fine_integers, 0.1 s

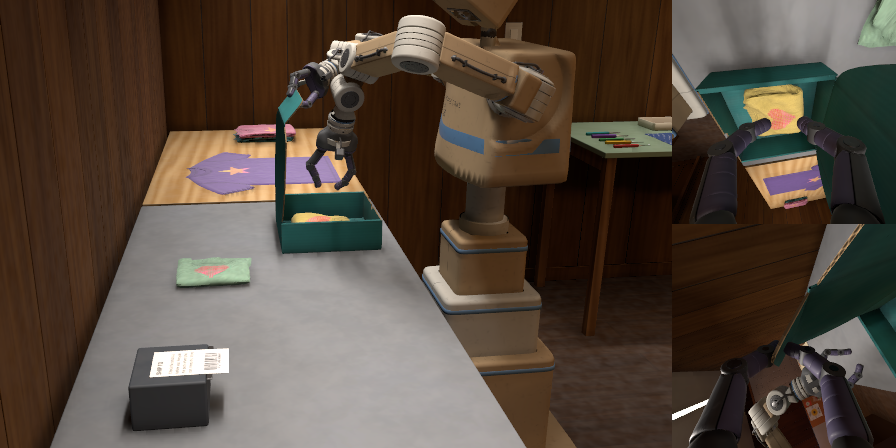R 487 -84 344, 59 77 -24, -39 1 -92, 0, tips 0 -9 147, 0 7 145. L 422 97 168, 13 -31 -94, 99 0 14, 30, tips 0 23 146, 0 -23 146. Base. Camera 639 1769 628, -13 -94 -32, -99 14 0
48655,-8403,34430,-16093,8564,-2343,0,0,-867,14747,0,686,14529,42168,9686,16840,20163,19643,-1771,2964,0,2348,14594,0,-2276,14646,0,0,0

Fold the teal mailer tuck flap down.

48550,-8429,33536,-16033,8144,-2810,13,0,634,13946,0,-349,14046,42185,9701,16846,20161,19642,-1772,2997,0,2303,14572,0,-2322,14619,2,-1,0
